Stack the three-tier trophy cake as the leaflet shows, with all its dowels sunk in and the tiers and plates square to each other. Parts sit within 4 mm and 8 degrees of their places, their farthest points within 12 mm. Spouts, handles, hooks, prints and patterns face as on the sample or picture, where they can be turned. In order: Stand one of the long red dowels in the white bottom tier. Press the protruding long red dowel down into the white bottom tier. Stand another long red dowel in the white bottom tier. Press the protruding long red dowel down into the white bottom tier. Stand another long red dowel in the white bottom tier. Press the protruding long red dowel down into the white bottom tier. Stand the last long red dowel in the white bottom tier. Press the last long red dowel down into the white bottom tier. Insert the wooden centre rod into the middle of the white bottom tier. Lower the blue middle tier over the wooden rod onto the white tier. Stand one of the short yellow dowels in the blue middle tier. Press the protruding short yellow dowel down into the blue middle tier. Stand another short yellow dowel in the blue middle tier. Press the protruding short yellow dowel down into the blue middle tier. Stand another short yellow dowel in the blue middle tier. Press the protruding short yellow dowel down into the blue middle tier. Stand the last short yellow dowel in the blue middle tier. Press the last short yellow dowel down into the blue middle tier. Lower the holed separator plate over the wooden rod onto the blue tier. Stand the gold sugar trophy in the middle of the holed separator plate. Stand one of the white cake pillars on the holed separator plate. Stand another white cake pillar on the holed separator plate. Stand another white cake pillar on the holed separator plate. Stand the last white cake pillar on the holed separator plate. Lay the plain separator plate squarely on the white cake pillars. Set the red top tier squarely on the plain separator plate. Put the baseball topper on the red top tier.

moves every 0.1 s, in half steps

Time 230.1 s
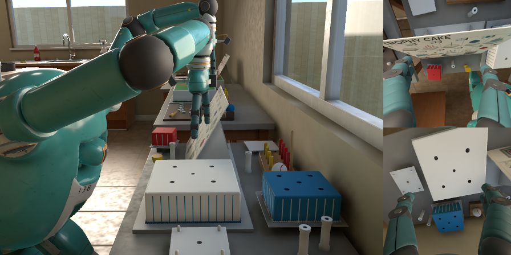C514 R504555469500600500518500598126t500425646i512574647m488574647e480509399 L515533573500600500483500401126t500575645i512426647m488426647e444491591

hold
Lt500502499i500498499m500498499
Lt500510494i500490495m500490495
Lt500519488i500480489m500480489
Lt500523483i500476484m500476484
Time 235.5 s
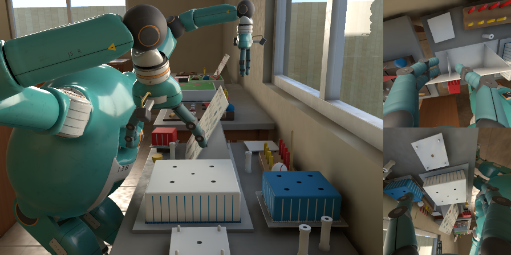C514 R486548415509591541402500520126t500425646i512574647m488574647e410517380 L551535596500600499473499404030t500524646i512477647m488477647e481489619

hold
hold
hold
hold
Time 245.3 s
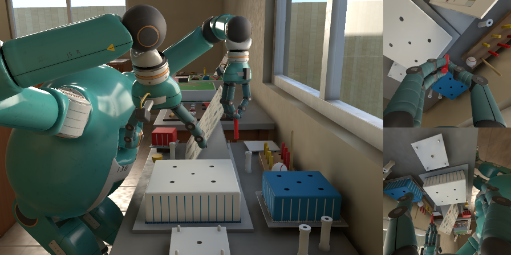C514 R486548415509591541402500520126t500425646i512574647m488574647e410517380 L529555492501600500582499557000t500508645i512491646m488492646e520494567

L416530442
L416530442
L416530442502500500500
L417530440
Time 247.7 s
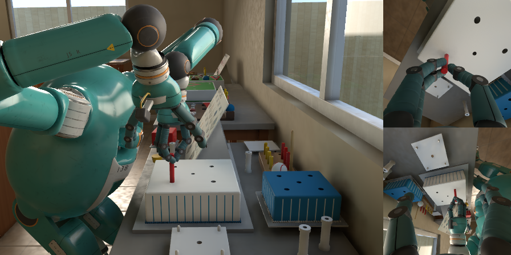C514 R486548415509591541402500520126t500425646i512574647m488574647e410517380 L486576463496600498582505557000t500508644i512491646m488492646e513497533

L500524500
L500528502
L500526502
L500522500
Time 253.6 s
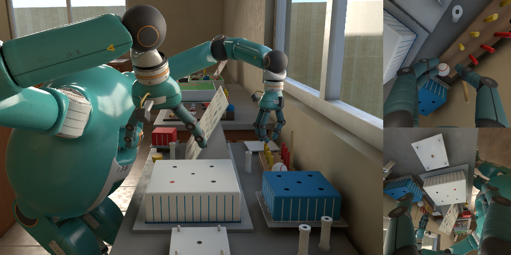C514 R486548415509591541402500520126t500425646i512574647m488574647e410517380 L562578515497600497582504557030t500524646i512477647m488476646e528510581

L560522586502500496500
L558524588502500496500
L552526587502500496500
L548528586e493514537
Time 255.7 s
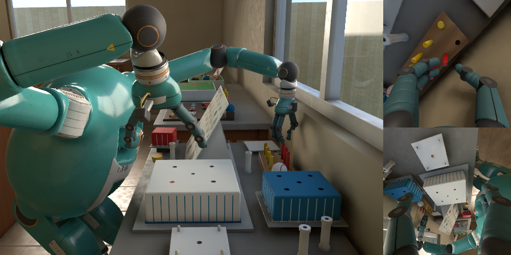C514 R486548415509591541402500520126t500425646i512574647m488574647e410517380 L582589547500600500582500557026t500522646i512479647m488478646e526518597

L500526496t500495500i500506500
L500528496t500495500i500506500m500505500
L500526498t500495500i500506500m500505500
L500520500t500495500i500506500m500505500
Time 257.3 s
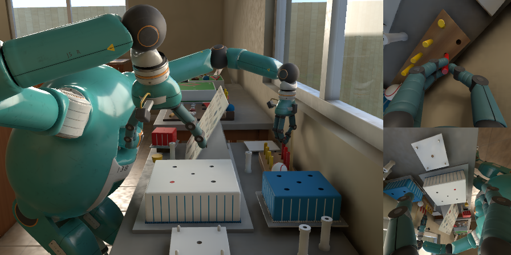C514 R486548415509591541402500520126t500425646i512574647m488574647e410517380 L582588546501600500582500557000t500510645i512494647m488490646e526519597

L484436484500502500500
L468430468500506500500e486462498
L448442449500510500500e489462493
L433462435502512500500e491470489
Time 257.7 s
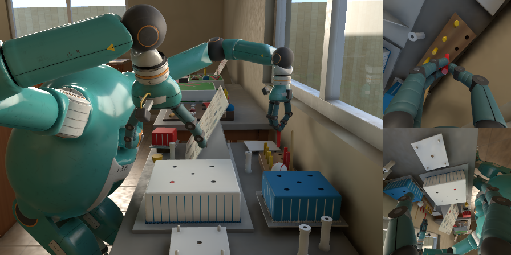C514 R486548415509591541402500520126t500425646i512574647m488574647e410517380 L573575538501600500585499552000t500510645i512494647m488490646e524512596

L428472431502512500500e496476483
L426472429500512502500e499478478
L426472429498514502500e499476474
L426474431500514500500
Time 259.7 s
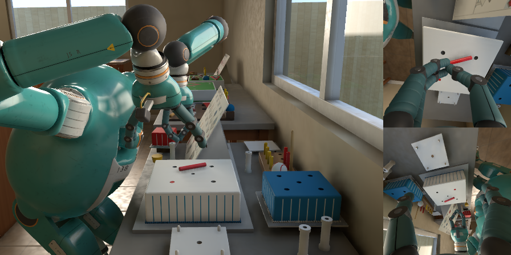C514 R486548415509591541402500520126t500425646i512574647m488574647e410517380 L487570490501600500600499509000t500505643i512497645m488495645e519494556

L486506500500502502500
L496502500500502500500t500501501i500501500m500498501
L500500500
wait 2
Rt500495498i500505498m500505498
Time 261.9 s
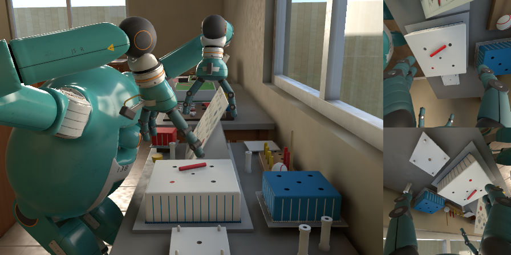C514 R489553427524593527433495574126t500423645i512577645m488577645e409516380 L514549493494598482596501472125t500572646i512430647m488430647e524501578

R508514537499556506500t500508501i500488502m500488502 L585444510484532502500m500499499
R508514537499556506500t500503500i500487501m500487501 L591458511483532504500
R510516535499556508500t500502500i500488500m500488500 L597478514485532506500
R512516536499556508500t500504500i500489500m500489500 L601504514485532506500
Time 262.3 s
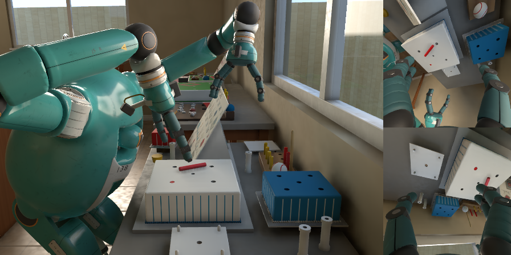C514 R491556434528595515470494595113t500431646i512561647m488561647e420519378 L534540495484595474587500450126t500573645i512429647m488429647e526506581

R512514538497556506500t500510500i500489500m500489500e589516499 L595526512485532506500t500499501
R510514537497556506500t500510500i500488500m500488500 L579538510489528507500
R508514537497556506500t500510500i500488500m500488500 L562538507491522505500t500499500
R510514535499556508500t500509500i500489500m500489500 L542530503494516503500
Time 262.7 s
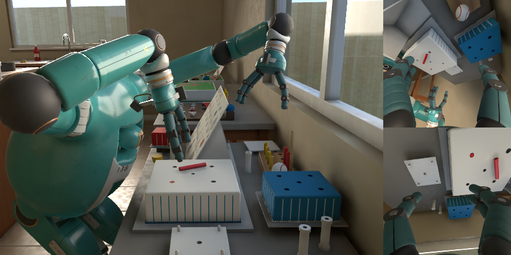C514 R493559442527596501512496599089t500442646i512548647m488548647e440523379 L551547497473591470575500433126t500572646i512429647m488429647e530515577

R510514535499556508500t500509500i500488500m500488500 L526520503496510502500
R510514537499556506500t500509500i500488500m500488500 L512510501
R510514537499556506500t500509500i500488500m500488500
R510514535502556504500t500510500i500488500m500488500
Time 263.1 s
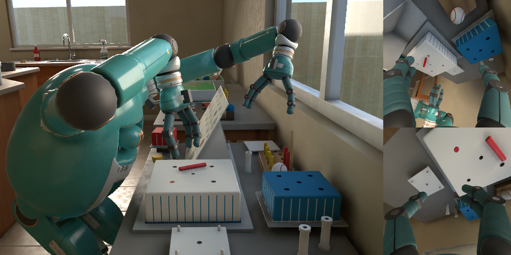C514 R495563450520597490551498586065t500452646i512534647m488534647e460523387 L555550498471591470571500430126t500572645i512429647m488429647e531518576

R510516535502556502500t500510500i500489500m500489500e552482537
R510516535506556503500t500509500i500494500m500495500e535472530
R510514535508556501500t500512500i500495500m500496500e533482530
R510514535508556499500t500512500i500498500e535496528
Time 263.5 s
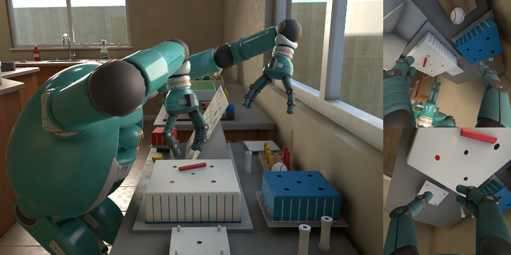C514 R497566458513598486582497557044t500464646i512525647m488525647e470519394 L555550498471591470571500430126t500572645i512429647m488429647e531517576

R510514535506556499500i500499500m500499500e533496526
R510514533508556499500t500508498i500493498m500493498
R510514535508556499500t500504500i500499500m500499500
R510514535508554499500t500508498i500495499m500494499
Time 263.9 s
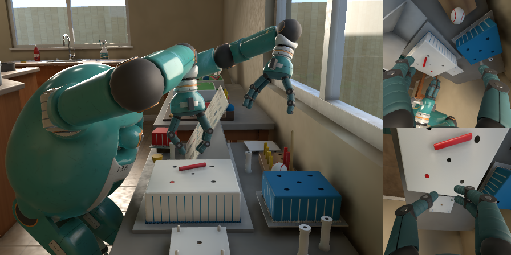C514 R499569466508599487598494518029t500474645i512520646m488521646e477519401 L555550498471591470572500430126t500572645i512429647m488429647e531517576

R510514535506554499500t500501501i500503501m500502501
R510516533506556499500
R510516533508556499500t500498501
R508514533508556499500t500499500m500502500
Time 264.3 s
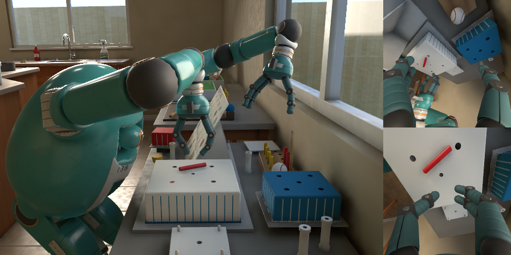C514 R501573473504599490597494476029t500476646i512523647m488522647e482519406 L555550498471591470572500430126t500572645i512429647m488429647e531517576

R508514535508556499500
R510516535506554499500
R510516533506554499500
R510514533508556499500e512496520
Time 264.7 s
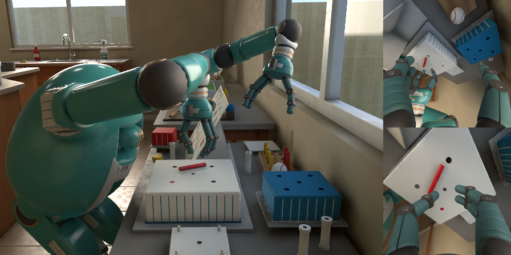C514 R503576481501600494579496438030t500476646i512523647m488523647e486520411 L555550498471591470572500430126t500572645i512429647m488429647e531517576

R510514533508554497500
R509512529506548499500
R507510525506540499500
R504508519504528498500
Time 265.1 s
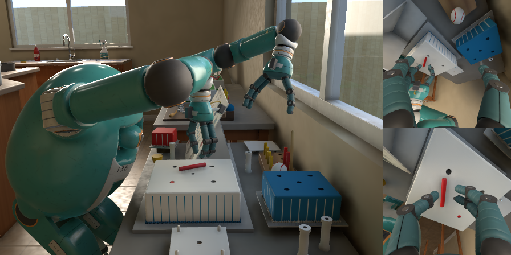C514 R505579488500600499551499414030t500476646i512523647m488523647e489520415 L555550498471591470572500430126t500572645i512429647m488429647e531517576

R503504510502518500500
R502502504502510500500
hold
hold
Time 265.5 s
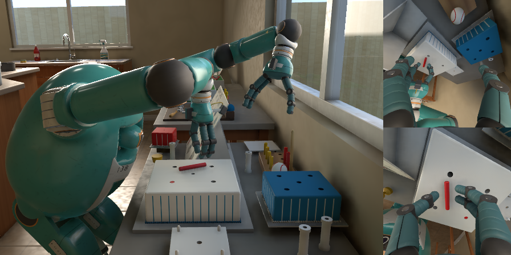C514 R506579489500600501543500410030t500476646i512523647m488523647e489520416 L555550498471591470572500430126t500572645i512429647m488429647e531517576

hold
R498510502500502500500
R498522502500504500500
R498530500
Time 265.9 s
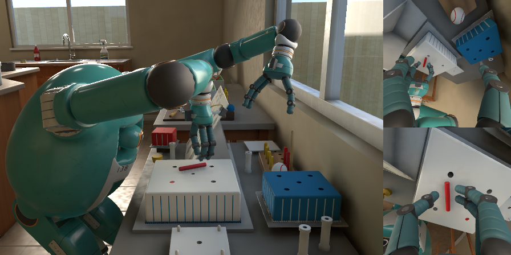C514 R505582489500600500542500409030t500476646i512523647m488523647e489522416 L555550498471591470572500430126t500572645i512429647m488429647e531517576

R498532500
R498528502
R500520500
R500512500
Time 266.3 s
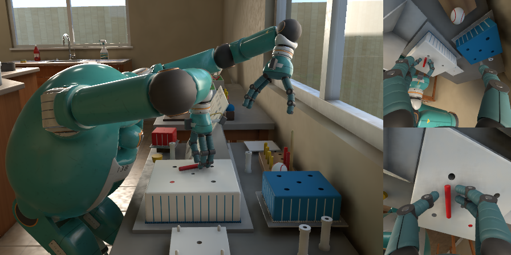C514 R505587489500600500542500409030t500476646i512523647m488523647e490525416 L555550498471591470572500430126t500572645i512429647m488429647e531517576

hold
hold
Rt500505500i500495500m500496500
R500500498500502502500m500495500
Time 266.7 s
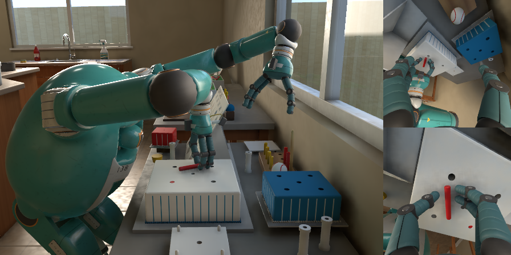C514 R505588489500600500542500409027t500478646i512522647m488522647e490525416 L555550498471591470572500430126t500572645i512429647m488429647e531517576

Rt500505500i500495500m500495500
Rt500505500i500495500m500495500
Rt500505500i500495500m500495500
Rt500505500i500495500m500495500
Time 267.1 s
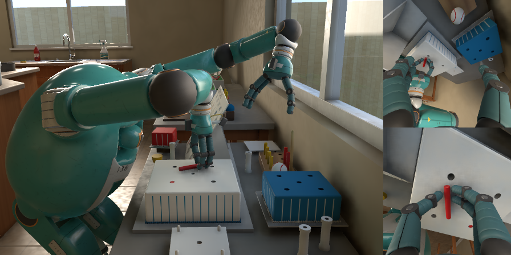C514 R505588489500600500541500409015t500484646i512516647m488516647e490525415 L555550498471591470572500430126t500572645i512429647m488429647e531517576

Rt500505500i500495500m500495500
Rt500505500i500495500m500495500
Rt500505500i500495500m500495500
Rt500502499i500498499m500499499
R500502500t500505497i500496498m500497498
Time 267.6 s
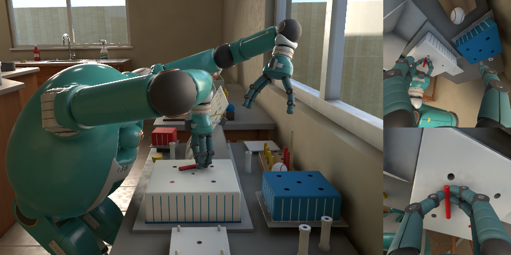C514 R505588489500600500541500409008t500487646i512513647m488513647e490525415 L555550498471591470572500430126t500572645i512429647m488429647e531517576

Rt500508496i500494497m500494497
Rt500509496i500493497m500493497
R500498500
R500486500
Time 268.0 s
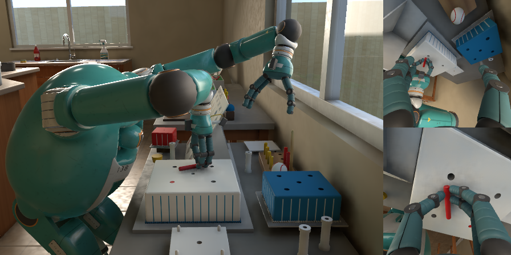C514 R505588489500600500541500409007t500488645i512512646m488512646e490525415 L555550498471591470572500430126t500572645i512429647m488429647e531517576

R500468500
R500456500
R502448500
R504444500504500497500
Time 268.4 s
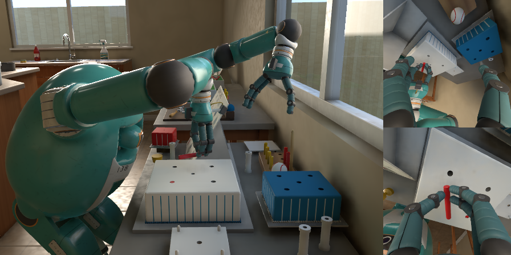C514 R505577489500600501541501409007t500488645i512512646m488512646e489521415 L555550498471591470572500430126t500572645i512429647m488429647e531517576

R506444499509502493500e481470488
R509450495515504492500e473476473
R515456494522506487500
R521468490531506480500
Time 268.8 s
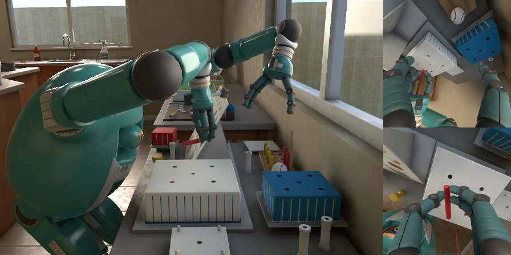C514 R508567489510598514538510408007t500488645i512512646m488512646e484516410 L555550498471591470572500430126t500572645i512429647m488429647e531517576

R528480485538506472500
R531490480542504467500
R531498478543502463500
R529506475539500458500
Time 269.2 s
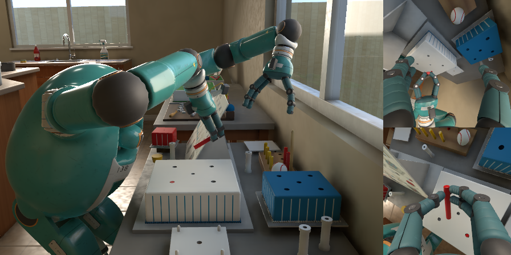C514 R515565485534584543541528413007t500488645i512512646m488512646e470524393 L555550498471591470572499430126t500572645i512429647m488429647e531517576

R528510471537498458500
R522512468536492456500
R516512466532488453500
R509512463528486453500
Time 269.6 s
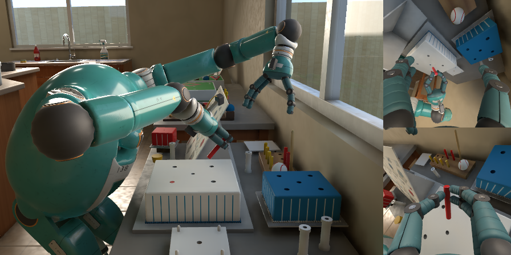C514 R520567478554555563557531424007t500488645i512512646m488512646e449533380 L555550498471591470572499430126t500572645i512429647m488429647e531517576

R504512464526484455500e415510474
R499510474518486466500
R498504484511490479500
R497504490508492487500
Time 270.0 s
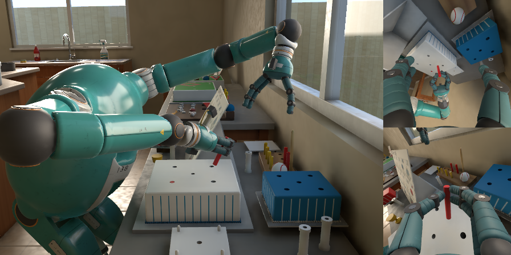C514 R520568473558535574570526433007t500488645i512512646m488512646e436534376 L555550498471591470572500430126t500572645i512429647m488429647e531518576

R499504488506492487500
R499504488506492485500
R497506490506492485500
R495506489506490485500
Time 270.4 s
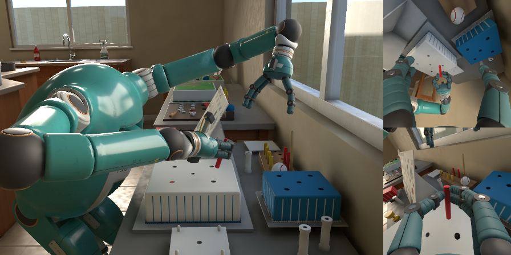C514 R520569470557525579576521439007t500488645i512512646m488512646e432543375 L555550498471591470572500430126t500572645i512429647m488429647e531518576

R492506487506488483500
R490506483506486481500e467596506
R488506480506484481500e470592513
R488508480508484481500e474588517
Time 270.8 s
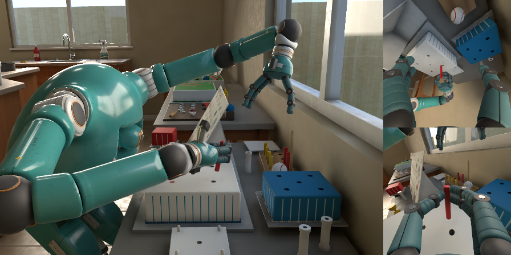C514 R517570466550514585585513448007t500488645i512512646m488512646e425563376 L555550498471591470572499430126t500572645i512429647m488429647e531517576

R485510478509480479500e477594525
R477510473509476475500
R479508475507478479500
R484506484506484487500e497546522 L500500500
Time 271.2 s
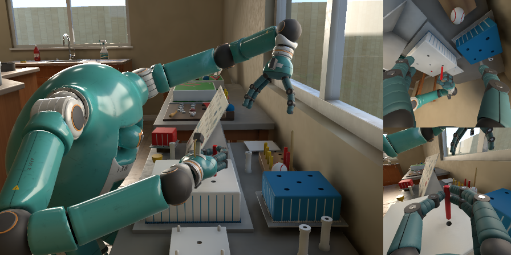C514 R513572461538501593593501462007t500488645i512512646m488512646e421581382 L555550498471591470572499430126t500572645i512429647m488429647e531517576

R491502493503492494500e500526514
R498502500500496498500
hold
R500500500
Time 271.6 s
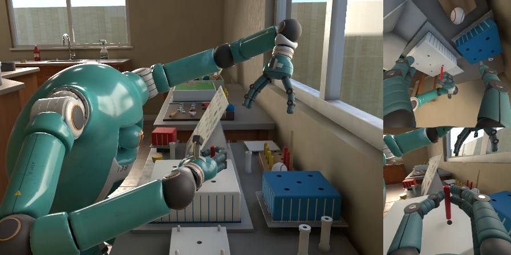C514 R512572461535500594594500465007t500488645i512512646m488512646e421585384 L555550498471591470572500430126t500572645i512429647m488429647e531517576

hold
R500504498
R500508498
R500510496
R502508496502500502500
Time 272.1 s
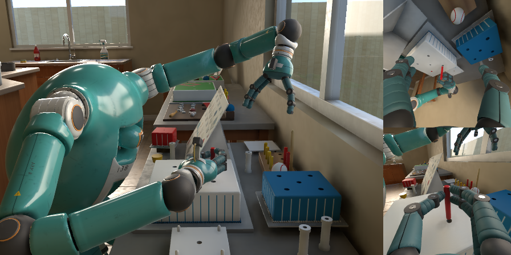C514 R512573460535500594594500465007t500488645i512512646m488512646e421586384 L555550498471591470572500430126t500572645i512429647m488429647e531517576

R502508498
R500508500
R500512500
R500514500
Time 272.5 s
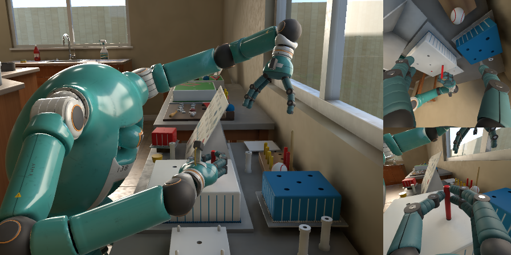C514 R512575460535500594594501465007t500488645i512512646m488512646e420587385 L555550498471591470572500430126t500572645i512429647m488429647e531517576

R500510500
R500506500
hold
hold
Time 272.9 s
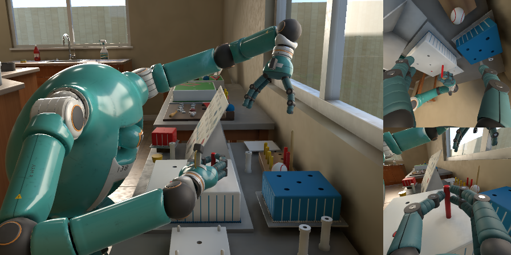C514 R512576460535500594594501465007t500488645i512512646m488512646e420588385 L555550498471591470572500430126t500572645i512429647m488429647e531517576

R500500500t500507497i500494498m500495498
Rt500503499i500498499m500498499
R500498500t500499500i500501500m500501500
R500496498t500498500i500502500m500502500
R497498492t500497500i500503500m500503500
R494500483t500496500i500504500m500504500
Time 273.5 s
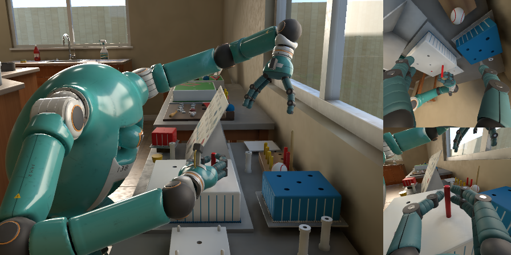C514 R512576459535500594594501465012t500485645i512514647m488515646e420587385 L555550498471591470572500430126t500572645i512429647m488429647e531517576

R489500473t500490500i500509500m500509500
R488502466e479514508
R489502473
R492502481
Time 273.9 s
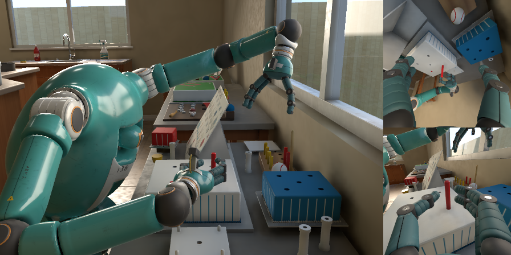C514 R509576452535500594594501465029t500476645i512522647m488522646e416589386 L555550498471591470572500430126t500572645i512429647m488429647e531517576

hold
R500500498
hold
R500500500
R500500498t500496500i500505500m500504500 Lt500495500i500504500m500504500
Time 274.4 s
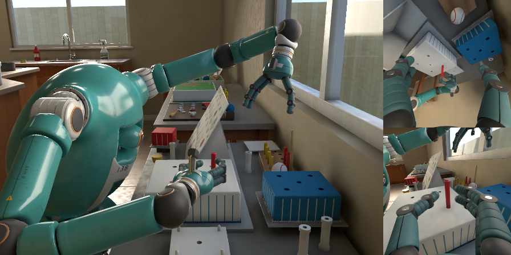C514 R509576452535500594594501465030t500476645i512523647m488523646e415588386 L555550498471591470572500430126t500572645i512429647m488429647e531517576

R501494488498496500500t500487500i500513500m500513500 L495502495t500488500i500511500m500512500
R503488474496492500500t500480500i500521500m500521500 L487504488502500498500t500488500i500511500m500512500
R506480454494484501500t500475500i500526500m500526500 L482506484504500497500t500490500i500511500m500511500
R508472434492476501500t500474500i500528500m500528500e553484492 L480508479505498495500t500494500i500511500m500511500
